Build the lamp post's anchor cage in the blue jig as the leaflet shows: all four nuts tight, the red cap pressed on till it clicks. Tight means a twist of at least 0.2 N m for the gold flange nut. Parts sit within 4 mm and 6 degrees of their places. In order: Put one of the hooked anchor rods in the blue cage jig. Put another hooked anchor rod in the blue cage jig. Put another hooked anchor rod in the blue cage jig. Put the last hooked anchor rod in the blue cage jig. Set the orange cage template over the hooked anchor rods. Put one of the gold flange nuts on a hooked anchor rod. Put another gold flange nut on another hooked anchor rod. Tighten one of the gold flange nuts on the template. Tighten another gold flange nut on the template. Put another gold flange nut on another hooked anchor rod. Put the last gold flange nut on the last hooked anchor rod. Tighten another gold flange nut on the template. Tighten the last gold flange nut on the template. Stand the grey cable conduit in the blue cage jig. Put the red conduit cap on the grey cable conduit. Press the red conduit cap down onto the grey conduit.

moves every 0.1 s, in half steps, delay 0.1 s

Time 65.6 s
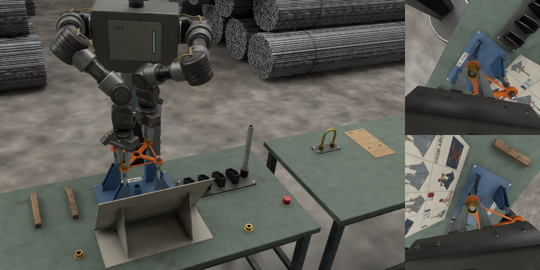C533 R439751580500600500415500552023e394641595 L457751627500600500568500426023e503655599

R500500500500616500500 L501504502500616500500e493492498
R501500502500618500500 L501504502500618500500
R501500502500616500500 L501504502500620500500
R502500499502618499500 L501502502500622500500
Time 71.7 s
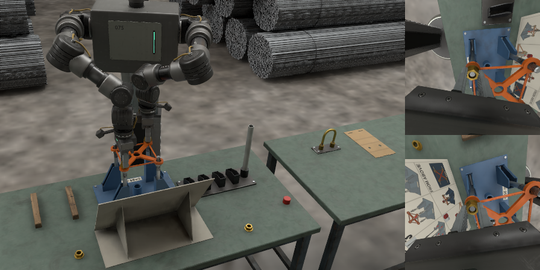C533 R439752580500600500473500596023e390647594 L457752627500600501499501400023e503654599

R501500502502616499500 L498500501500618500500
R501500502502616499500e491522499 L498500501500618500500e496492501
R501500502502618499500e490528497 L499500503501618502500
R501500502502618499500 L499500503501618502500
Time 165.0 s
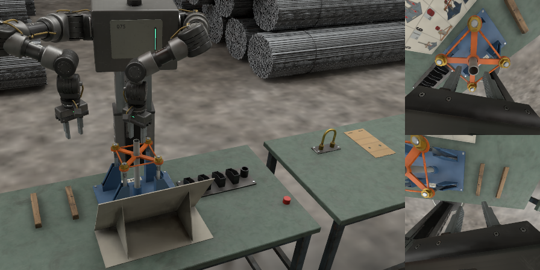C533 R390730593500600500427500431042e335637596 L449736604499600500414500551050e500637617

L598502531500452500500
L615530536502450499500
L619540536502452499500
L615542536502456499500e602530523
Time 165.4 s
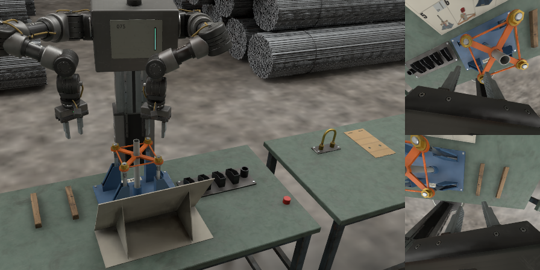C533 R391730593500600500427500431042e335637596 L470737611500600500402500518053e519635619

L611542537500456500500e602528532
L609542538500456500500e601530539
L613544538502456499500
L615544536502456499500
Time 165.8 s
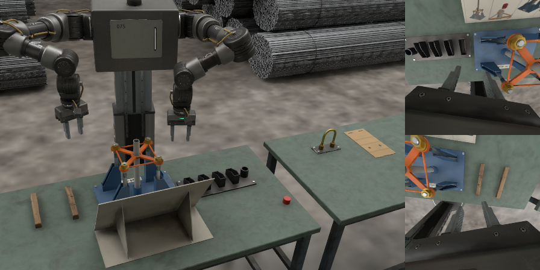C533 R390730593500600500427500431042e335637596 L494746619499600500401499485053e542642626

L613542537500456500500
L615542536499456498500
L611542537499456498500e594544586
L611542537500456500500
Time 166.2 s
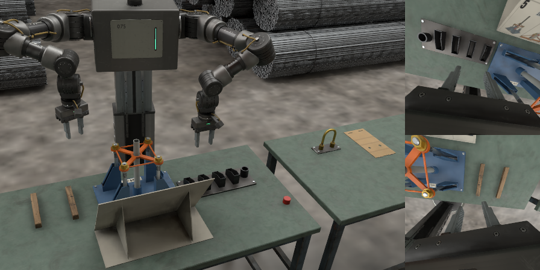C533 R391730593500600500427500431042e335637596 L519755626500600500412500453053e564650640

L613542537500456500500
L613542537500456500500e568538603
L613542537500456500500e558538603
L615542536499456498500
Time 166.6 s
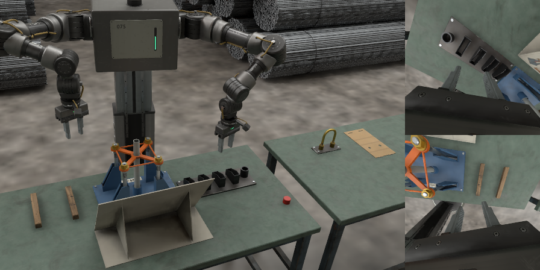C533 R390730593500600500427500431042e335637596 L543765635499600500432500426053e581659662

L612540535499456498500
L611542537500454500500
L610542535500456500500
L608540534499458498500e514510550
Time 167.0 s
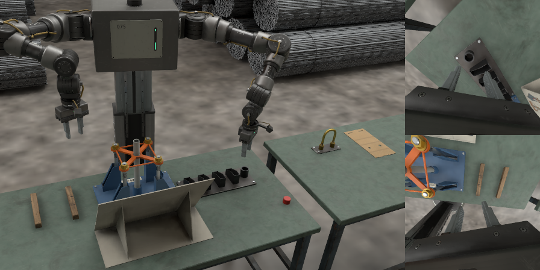C533 R390730593500600500427500431042e335637596 L568774642499600500461500408053e590663681

L598536531499462498500e508508535
L574526525500470500500
L545516514500482500500
L519506506499492498500
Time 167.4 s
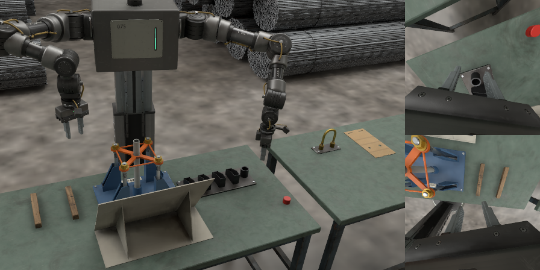C533 R391730593500600500427500431042e335637596 L586781649499600500485500401053e592666690

hold
hold
hold
L500500500
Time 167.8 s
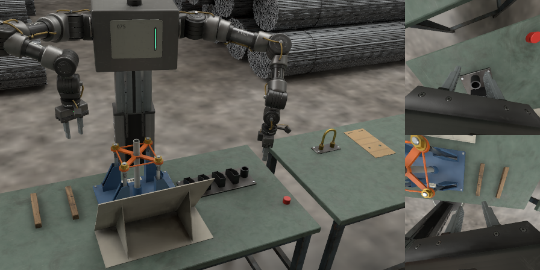C533 R390730593500600500427500431042e335637596 L588781649500600500487500401053e592666691

hold
hold
L499500498
hold
hold
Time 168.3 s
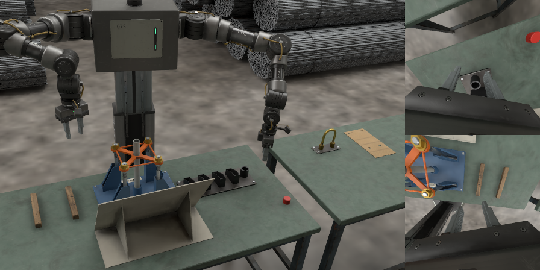C533 R391730593500600500427500431042e335637596 L588781649500600500487500401053e592666690

hold
B504500501
B517500506
B533500512
B544501516
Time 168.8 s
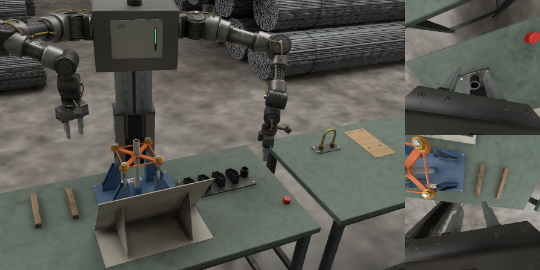C533 R391729591500600499428500431042e337637592 L588781648500600500488500401053e592666689

B546501516
B542501514
B530500509
B514500503
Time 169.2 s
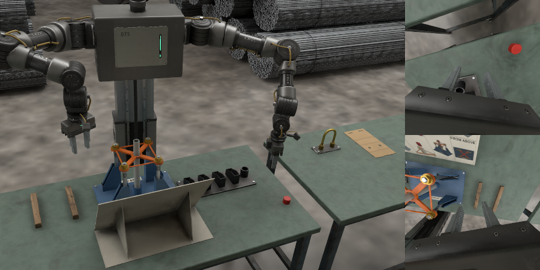C533 R403731568500600500431500428042e347637570 L597782635500600501492501400053e598666678

B503500490
B499500473
L494496502 B499500456
R496504495 B500500445
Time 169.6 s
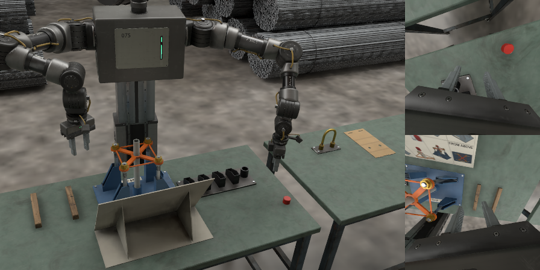C533 R400729569500600500429500430042e345637569 L596781629500600500489500401053e599666670

R498506488 B500500442
L500502494 B500500446
B500500459
L501496510 B500500477
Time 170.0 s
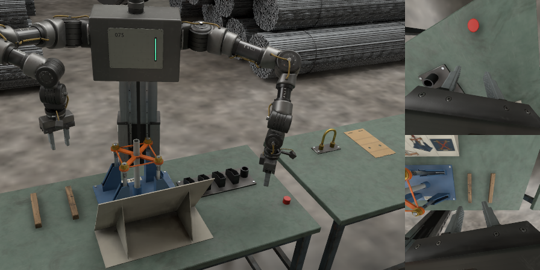C533 R380731575500600500418500443042e326637587 L583782601500600501473500404053e593666643

R504496505
R508500497 L505502502
hold
hold
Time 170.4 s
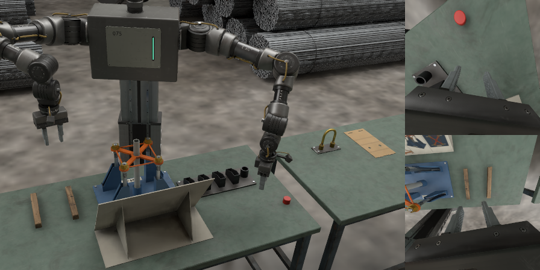C533 R376730579500600500416500446042e322637591 L580781597500600500469500405053e591666637

hold
hold
hold
hold
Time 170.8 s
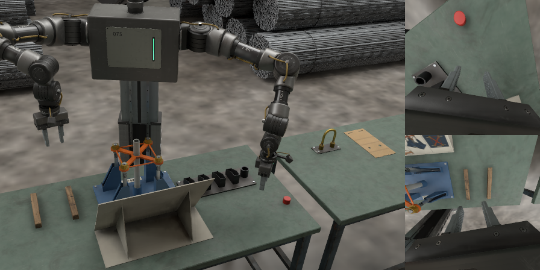C533 R376730578500600500416500446042e322637591 L580781597500600500469500405053e591666637

hold
hold
L514506504
L535514509
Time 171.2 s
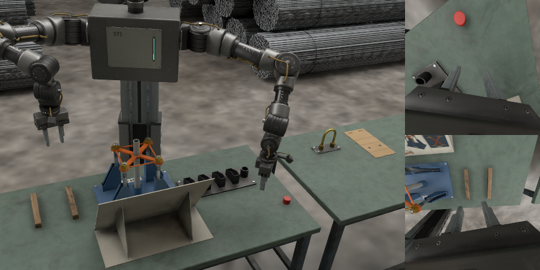C533 R376730578500600500416500446042e322637591 L580782597500600500469500405053e591666637

L565528515e503520516
L590540519
L604546523
L598542518
